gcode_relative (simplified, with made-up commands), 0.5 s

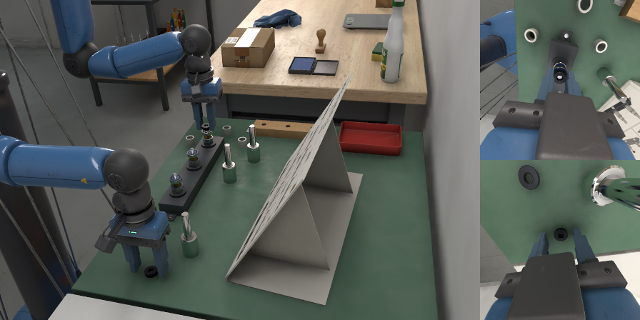R 375 -227 21, 0 0 -100, 100 -2 0, 47. L 363 214 93, 1 0 -100, 100 2 1, 23. Base. Camera 743 -810 669, -23 81 -54, 97 24 -7

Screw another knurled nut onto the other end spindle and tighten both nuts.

T1 G91 G1 X0.2 Y0.0 Z-6.5 A0.0 B0.2 C0.0 S0.0
T2 G91 G1 X0.0 Y0.0 Z0.0 A0.0 B0.0 C0.0 S0.0
